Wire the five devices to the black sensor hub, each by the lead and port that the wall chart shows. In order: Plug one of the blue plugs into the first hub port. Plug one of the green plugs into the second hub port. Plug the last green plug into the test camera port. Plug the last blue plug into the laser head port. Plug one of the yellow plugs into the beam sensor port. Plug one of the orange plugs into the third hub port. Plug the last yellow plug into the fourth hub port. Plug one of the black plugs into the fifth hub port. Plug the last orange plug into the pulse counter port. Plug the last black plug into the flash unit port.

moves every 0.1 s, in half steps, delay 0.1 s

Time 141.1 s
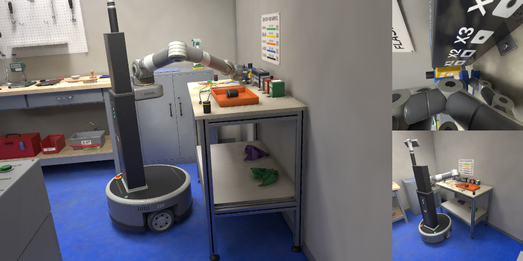C518 R579596829555535576480594471006t500503666i530448560m500533683r470447559e470537717

hold
R501496504492500500500
R505492509483502497500
R508494509487502498500t500489503
R508498503t500487502
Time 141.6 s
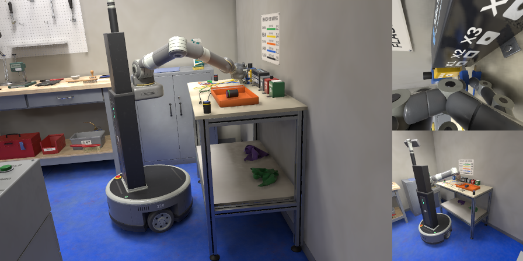C518 R580595830556540572481592465006t500503666i530448560m500532683r470447559e471531720

R509500498t500488501
R509500498503500500500t500489500m500483495
R507500499508500500500t500497498
R506500497511502500500t500508495m500490497
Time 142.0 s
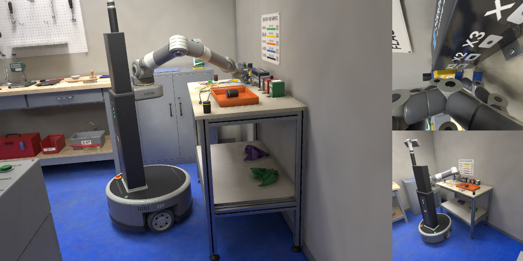C518 R581595830556539573480592465007t500484669i530448560m500514678r470447559e472530721

R507500496511502500500
R506500497510500499500
R507500499503500497500t500508496m500489496
R508500500496500498500m500488496
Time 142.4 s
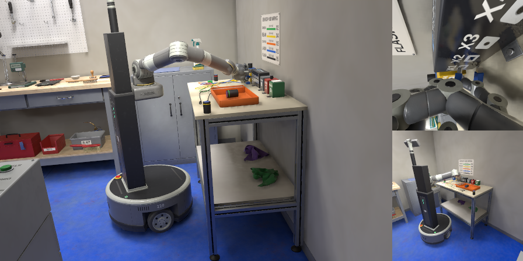C518 R582595829556534575480594472006t500486668i530448560m500515679r470447559e472537718

R506500503494500500500m500487496
R503498503494500500500m500487495
Rm500486495
hold
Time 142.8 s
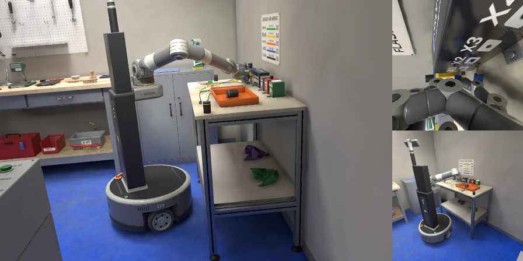C518 R583595830556537574480593469006t500486668i530448560m500515679r470447559e473534720

R503500500
hold
hold
hold
hold
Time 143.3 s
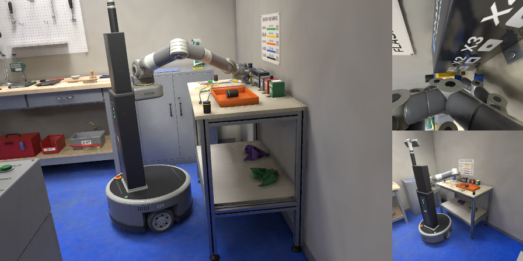C518 R583595830556537574480593469006t500486668i530448560m500515679r470447559e473534720

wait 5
Rt500493501m500509499
Rt500494500m500508499
Rt500494498m500508498
Rt500502498m500510500
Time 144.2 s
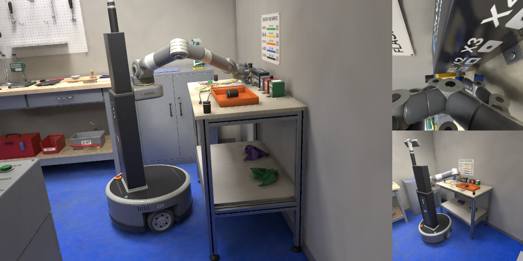C518 R583595829556537574480593469013t500482668i530448560m500519678r470447559e473534720

Rt500505498m500512501
Rt500506499m500511501
Rt500504500
hold
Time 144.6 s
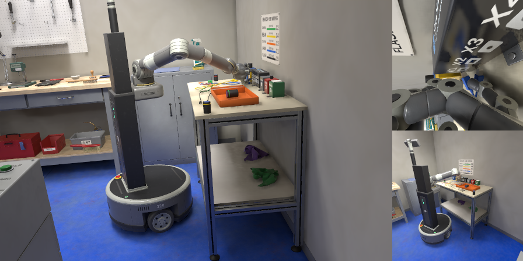C518 R583595830556537574480593469023t500485666i530448560m500531678r470447559e473534720

hold
R494502503497500500500
R488504505496498498500
R487506507493498498500
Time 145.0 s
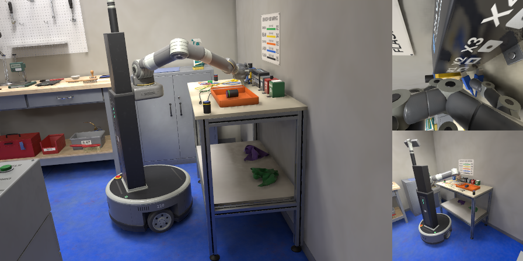C518 R583595830556537574480593468024t500487667i530448560m500534678r470447559e473533720

R491506505493498498500m500502501
R493504507493498498500m500503501
R496504504494500500500m500505502
R497502503m500506502
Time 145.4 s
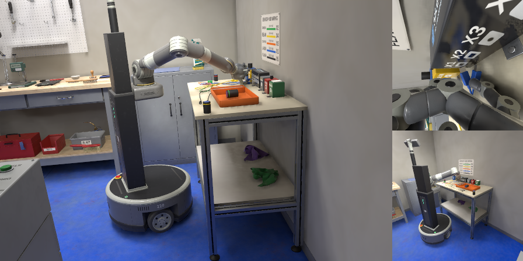C518 R581596831556540573483591463023t500487667i530448560m500533678r470447559e472530721

R499502501m500508502
Rm500510501
Rm500511501
Rm500512501
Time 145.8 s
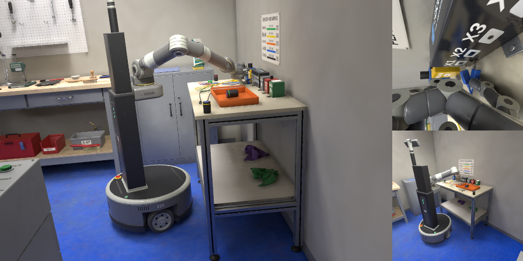C518 R580596831556541572482591462023t500487667i530448560m500533678r470447559e472529722

Rt500503500m500511501
Rt500514496m500492501
Rm500492502
hold
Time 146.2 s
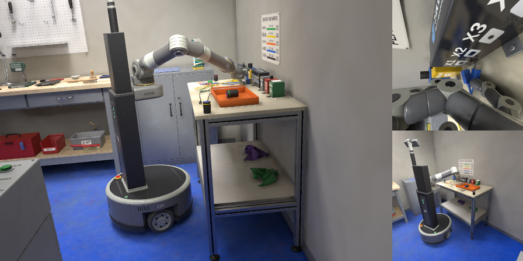C518 R580596831556541572482591462021t500490666i530448560m500534678r470447559e472529722

hold
hold
Rm500499500
Rt500501500
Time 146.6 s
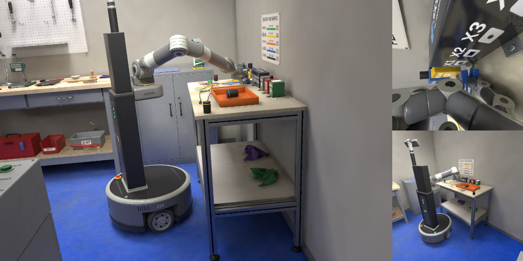C518 R580596831556541572482591462004t500500663i530448560m500527680r470447559e472529722

hold
hold
hold
R503500500
R507500502
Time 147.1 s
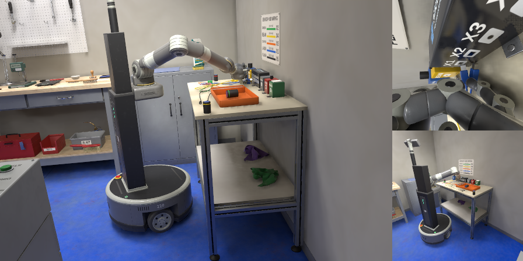C518 R580596831556541572482591462003t500501663i530448560m500527680r470447559e472529722

R508498503
R508498503
R508498500
R508498500
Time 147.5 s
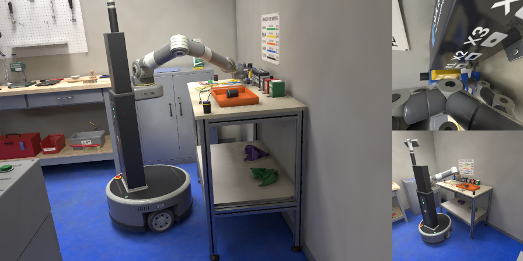C518 R582596832556541572482591462003t500501663i530448560m500527680r470447559e473529723

R506498500m500499500
R506500500
R506500500
hold
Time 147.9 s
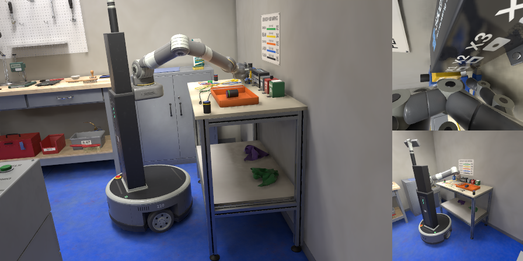C518 R583596832556541572482591462003t500501663i530448560m500527680r470447559e474529724

R501500501
hold
R500500500
hold
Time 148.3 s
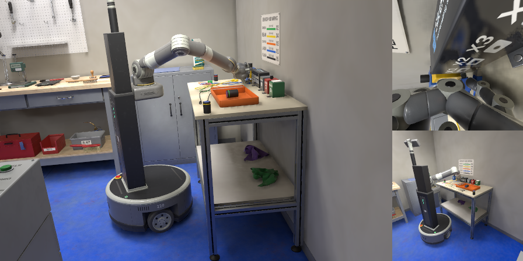C518 R584596832556541572482591462002t500501663i530448560m500526680r470447559e475529725

R499498499m500498501
R495494494
R488490487
R478478474497498500500m500499500
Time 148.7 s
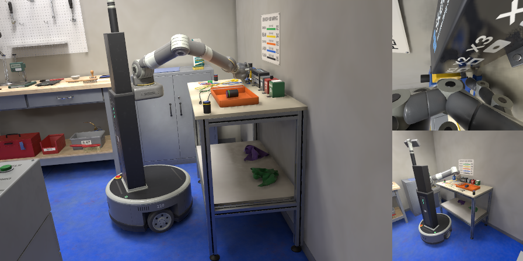C518 R584595831556541572482591462001t500501663i530448560m500525681r470447559e474529724

R472470466494498500500
R471470478483498499500
R478476491469496499500
R479478501463494499500e477386581
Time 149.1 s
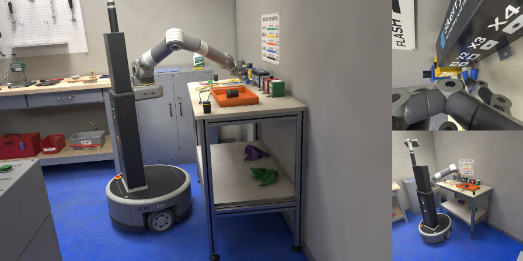C518 R578590825556545570483588456000t500501663i530448560m500525681r470447559e467518724

R483478502463494499500e475398588
R487484504460494498500e480404605
R491490514456494497500e483412620
R494492517456496497500e482424625
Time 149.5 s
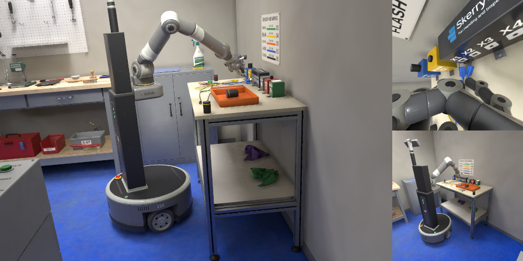C518 R574586825554562557487573432000t500501663i530448560m500525681r470447559e462495743

R494490514458496498500e478438624
R492490512461496496500e476452612
R492492512462496494500e476464601
R494492514463496496500e479472593
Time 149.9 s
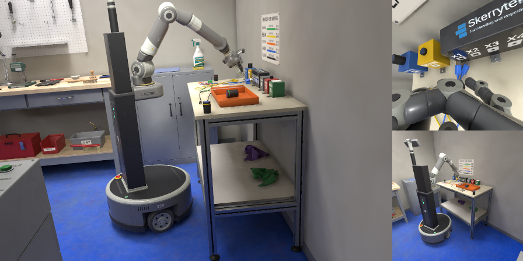C518 R572585828554575538493549413000t500501663i530448560m500525681r470447559e457482767

R494492514465496497500e483480584
R494494514463496496500e484486577
R491496514462496494500e484492572
R492496515461496493500e486496565
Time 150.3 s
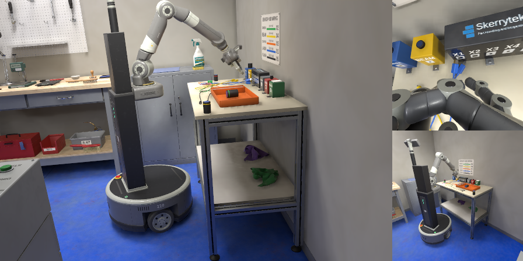C518 R571584830556581519498524403000t500501663i530448560m500525681r470447559e454478784

R492496515459496491500e491498560
R492498515459496491500e495502559
R498514518458496493500e509512563
R508532523459496491500
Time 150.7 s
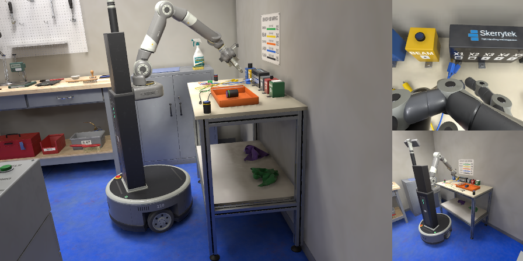C518 R569583832561580498502496400000t500501663i530448560m500525681r470447559e451477797

R515540519472498493500
R515536511
R508522503
R503510500499500499500
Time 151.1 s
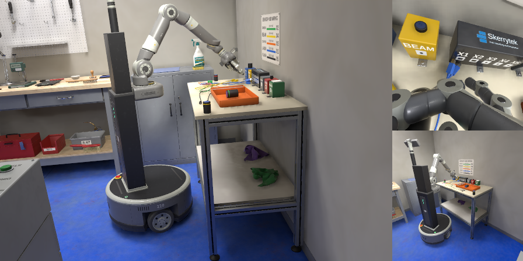C518 R572590836564575483503476403000t500501663i530448560m500525681r470447559e456482807

hold
R499500501
Rt500499501m500499498
Rt500485503m500498497
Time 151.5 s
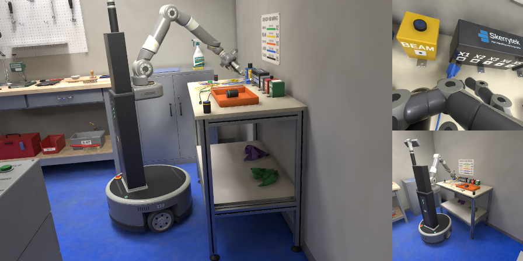C518 R572591836564575483503475403000t500501663i530448560m500525681r470447559e457482808

hold
Rt500486503
Rt500492501
hold
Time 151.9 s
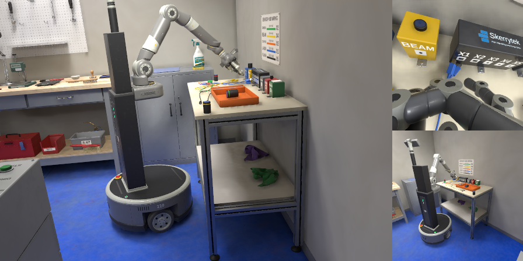C518 R572591836564575483503475403012t500487666i530448560m500522678r470447559e457482808

hold
hold
Rt500499501
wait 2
R510510507490510498500
R522520515478520496500
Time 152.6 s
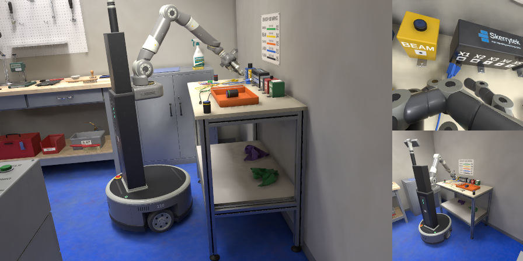C518 R572591835564574482502474403016t500483667i530448560m500523678r470447559e457482808

R529530522468528494500
R527530521462534491500
R523528516461534490500
R521528516464532490500
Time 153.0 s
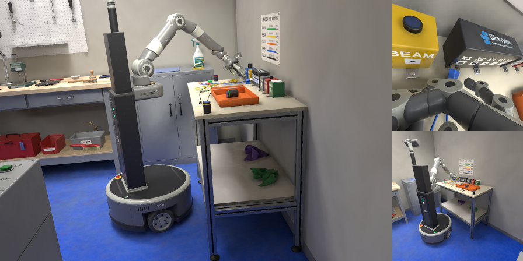C518 R578597839560564451481452414016t500483667i530448560m500523678r470447559e466496825

R518526511465532492500
R514526506465530492500e536626568
R508524503472522493500
R506518497482514495500
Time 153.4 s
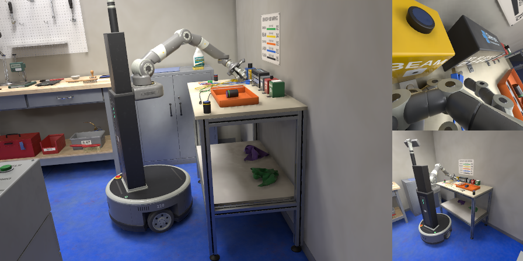C518 R582602840549545425460435435015t500485667i530448560m500523678r470447559e474521843

R506518492489508497500t500498498
R507522490t500494498
R506522489t500488499
Rt500488499
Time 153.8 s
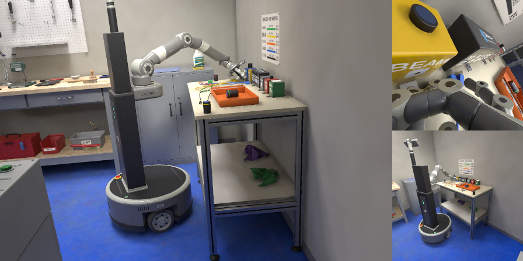C518 R581602841547543423457435438012t500488663i530448560m500523678r470447558e476528846

R507522493t500489499
R509522495490506501500t500489499
Rt500488501
R509522498t500489503
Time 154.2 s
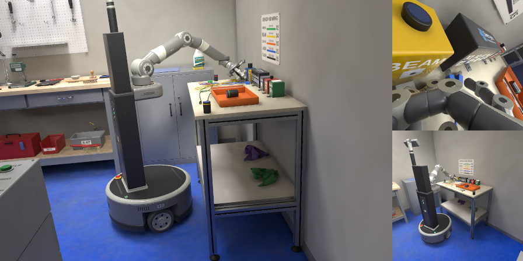C518 R581602840548543424457436437014t500486658i530448560m500523678r470447559e476526845

R508522500t500490503m500498500
Rt500513501m500494500
Rt500515502
Rt500512502
